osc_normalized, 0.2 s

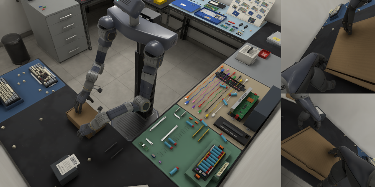R 475 -44 872, -4 -1 -100, 100 1 -4, 96, tips 15 -12 123, 21 105 124, 4 115 123, -13 106 122, -28 104 102. L 595 118 837, -1 -3 -100, -68 73 -2, 53, tips 15 -12 124, 21 -81 125, 4 -81 125, -12 -82 121, -27 -83 109. Base. Camera 937 832 2075, -51 -42 -75, -67 75 3

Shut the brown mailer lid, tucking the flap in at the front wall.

[-0.012, -0.002, -0.008, 0.000, 0.018, -0.002, -0.84, 0.000, 0.000, 0.000, -0.003, -0.004, 0.007, 0.000, -0.019, 0.005, 0.000, 0.000, 0.000, 0.000, 0.000, 0.000, 0.000, 0.000, 0.000, 0.000, 0.000, 0.000, -0.12, 0.000, 0.000, 0.000, 0.000, 0.000, 0.000, 0.000, 0.000, 0.000, 0.000, 0.000, 0.000, 0.000, 0.000, 0.000, 0.000, 0.000, 0.000]
